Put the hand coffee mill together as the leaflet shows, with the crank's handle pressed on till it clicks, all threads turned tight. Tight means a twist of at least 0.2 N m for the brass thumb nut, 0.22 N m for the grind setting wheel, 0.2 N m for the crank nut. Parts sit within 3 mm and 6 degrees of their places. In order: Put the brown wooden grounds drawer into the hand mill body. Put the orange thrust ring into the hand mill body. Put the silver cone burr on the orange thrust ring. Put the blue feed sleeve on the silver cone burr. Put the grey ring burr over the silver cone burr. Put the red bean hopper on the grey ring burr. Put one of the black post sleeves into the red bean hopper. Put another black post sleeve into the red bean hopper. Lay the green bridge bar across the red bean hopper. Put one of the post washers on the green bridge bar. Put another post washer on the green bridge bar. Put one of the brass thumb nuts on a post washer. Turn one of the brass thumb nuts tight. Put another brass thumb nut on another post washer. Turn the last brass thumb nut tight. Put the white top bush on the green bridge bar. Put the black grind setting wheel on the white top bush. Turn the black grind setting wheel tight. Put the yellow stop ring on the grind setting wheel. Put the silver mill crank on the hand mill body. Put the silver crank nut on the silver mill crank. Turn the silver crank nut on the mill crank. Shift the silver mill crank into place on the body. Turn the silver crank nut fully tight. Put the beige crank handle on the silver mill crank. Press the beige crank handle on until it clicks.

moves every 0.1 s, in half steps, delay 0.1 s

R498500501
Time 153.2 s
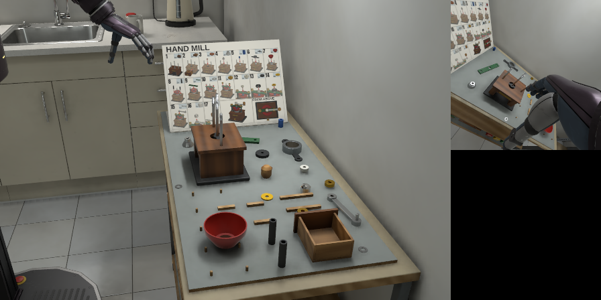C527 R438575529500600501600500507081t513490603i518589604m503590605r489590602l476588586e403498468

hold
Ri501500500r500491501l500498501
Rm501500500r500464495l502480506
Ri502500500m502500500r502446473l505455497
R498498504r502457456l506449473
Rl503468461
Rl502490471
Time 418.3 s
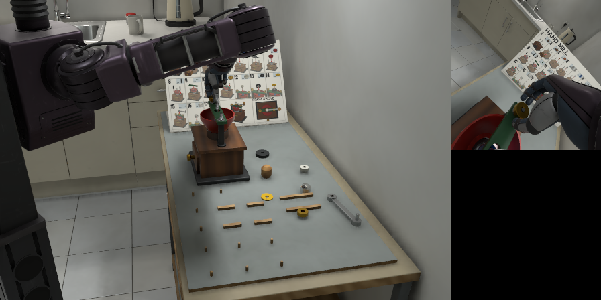C527 R490608549500600499467500594032t513517604i520561605m505562605r492534555l482533550e509546465

R493498500503408500500t500505500i500496500m500495500
R494498502503442500500t500504500i500496500m500495500
R496498501502494499500t499500500i500496500m500495500
R498500501498554497500t499500500i500496500m500495500
R500500500498592497500i500495500m500500499e505442458
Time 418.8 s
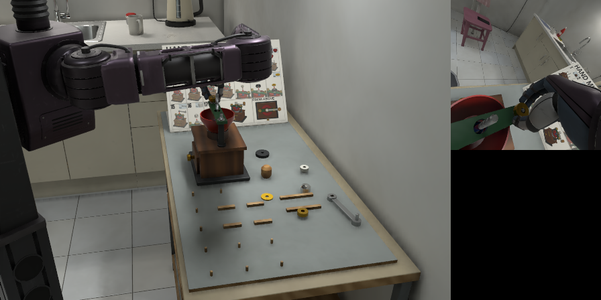C527 R490608549499600500424499564023t514520605i520555605m506555606r492534555l482533550e509558471

R500500500500598497500t500503499i500499500m500498499
R499500498502588499500t501509498i500498499m500496498
R499500498502584499500t502515496i499495498m499492497r500500498l501501498e482420505
R499500498500582500500t502518495i498492497m499490496
R497498500500582500500i498491497r500500498
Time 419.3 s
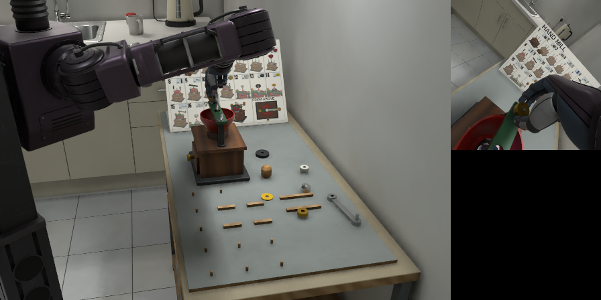C527 R490608549500600499485501599020t513521604i520554605m506555605r492534555l482533549e509543465

R498498501500586500500m500489496r500500498l500500498
R500498500502600499500t502515496r500500498e486496544
R500498500502614499500r500500498l500500498
R497498500502626499500e460484589
R497498500500626500500t500516496m499491497r500500498l500501498e434456602
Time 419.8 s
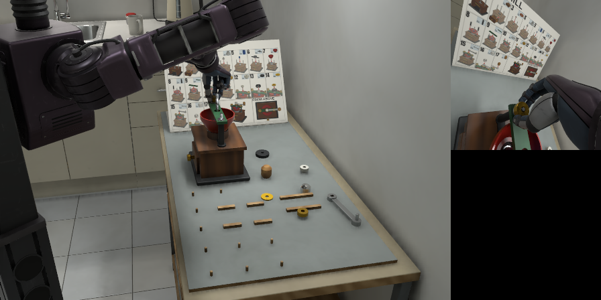C527 R490608549500600500558501582019t514522604i520554605m506554605r492534552l482534546e505538474

R496498498499624498500e412438608
R496496498499612498500e408442596
R496496498500572497500r500501498l500501498
hold
R498498497500506500500
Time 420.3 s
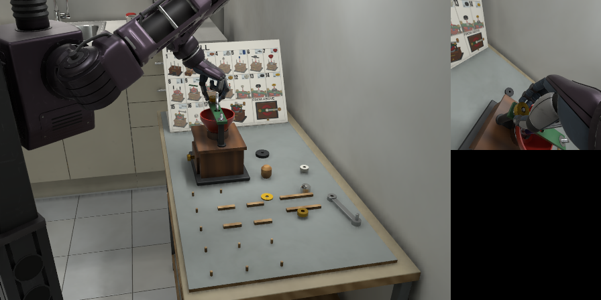C527 R490608549500600500600500504019t513522605i520554605m505554606r492535549l482535544e488528495

hold
Rr500501499
R497498500500502500500t500508498i499496499m500496498
R497498500500504500500t500499500i500501500m500501500r500500501
R497498500500476500500t500498500i500502500m500502500r500499501
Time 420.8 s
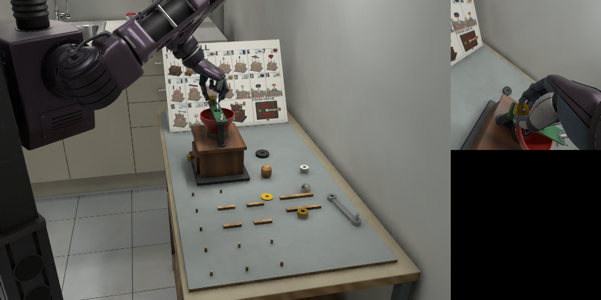C527 R490609549500600500600500501020t513521605i520554605m505554606r492536547l482535543e487528495

R497498500500428500500t500496500i500504500m500504500e524484457
R497498500500390500500t500495500i500506500m500508500r500500502l500499502e551494426
R496500498501376502500m500507499r500498503l500499503e575528401
R497500500501376502500t500499500m500504499r500499505l501498505e579548396
R498500501501374502500m501500500l500499503e567550397
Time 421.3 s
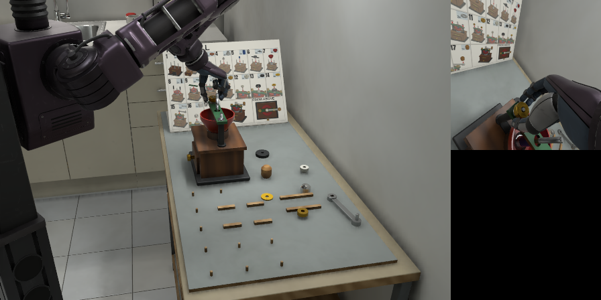C527 R490608549500600499583500556032t513516605i520560605m505562606r492535550l482534544e496528484

R498498501500384500500r500501503l500500502
R497500500500404500500r500500502l500500501
R496500501501418502500l501499502
R497498502501426502500l501499502e512520479
R498498504503426500500r500500501e524556476
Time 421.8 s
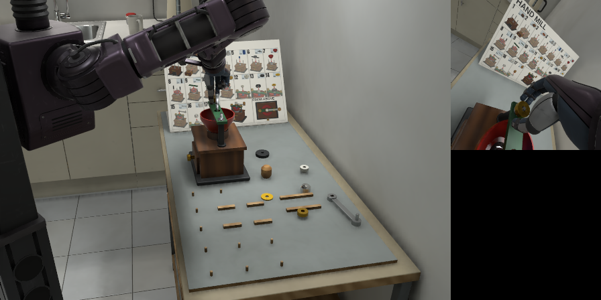C527 R489609549500600499510501599033t513516605i520561605m506562606r492534555l482533548e505534469

R497498502502426499500e530588479
R497500500500424500500t500504500i500497500m500495500e525602487
R496500498500412500500t500506500i500495500m500494500
R496498498501400502500m500494499
R496498501501416502500t499505500i500495500m500494499
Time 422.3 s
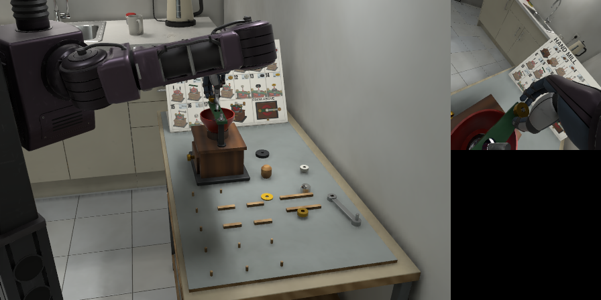C527 R490608549500600499443501582025t513520605i520558605m506557606r492534556l482533550e510556468

R494498502501452502500t499500500i500495500m500499500
R496500501500512497500i500495500
R498500501499570496500i500495500e507460461
R500500500500600497500t499505499i500499500m500498500e504430456
R500498500502598499500t501511497i499496498m499495498r500500499l500500499
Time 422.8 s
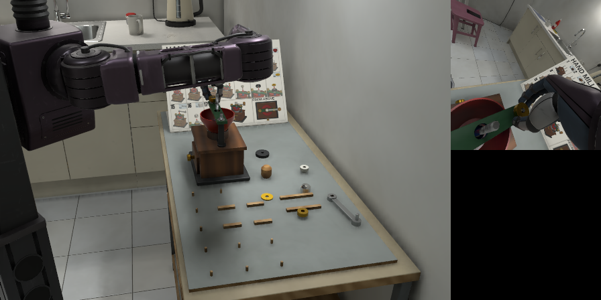C527 R490609549501600499435501576023t513519605i520553606m506556606r492534556l482533550e510556468

R499500498500588500500t503517496i498493497m499492497r500500497l500500498
R497500500498586501500t503518495i498490497m499491496e493464500
R497500500500590500500i498490497l501500498e499500506
R498498501502594499500r500500498l501500498
R498498501502606499500r500500498
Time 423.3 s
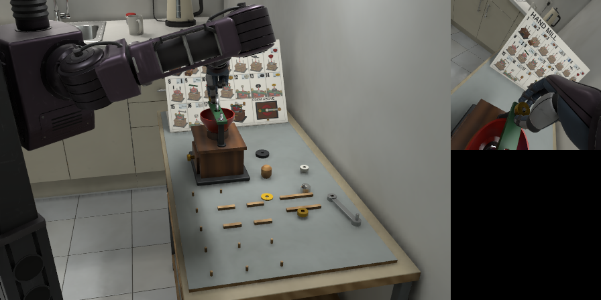C527 R490609549500600499505501600019t512522604i520554605m504555605r492534553l482533548e509544465

R498498501502618499500r500500498l500500498
R498498501502624499500e461466588
R497498500502626499500r500500498l500500498e435428606
R499498498499624498500e411410613
R499496498499618498500t503516495r500500498l500501499e401420603
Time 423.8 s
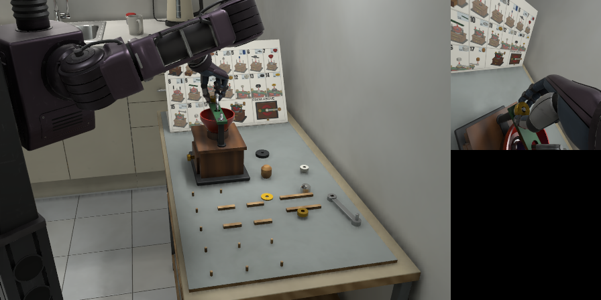C527 R490609549499600500583501555019t513522604i520554605m504554605r492534550l483533545e502539481

R499496498499582498500e424450570
Rt503511497i498492497m501494498r499501498l500501499
R498496497500510500500l500501499
hold
Rt501512497m500495498r500501499
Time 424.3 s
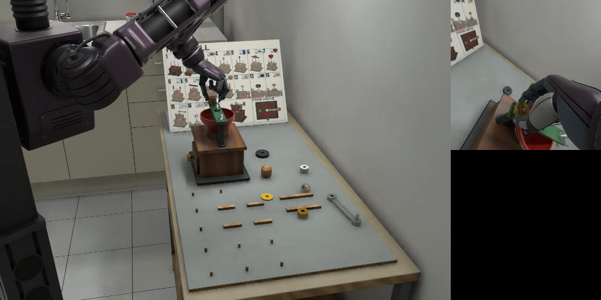C527 R490609549500600500600500501020t514521604i520554605m505554605r492534548l482534543e488529495

Rt500507499i499496499m500497499r500501500
R497498500502502499500t500501500i500499500m500499500r500500501e492492506
R497498500502484499500t500498500i500502500m500502500r500499500e497486495
R498498501500440500500t500496500i500504500m500504500
R498500501498398501500t500495500i500507500m500507500r500499501l500500501e553504429
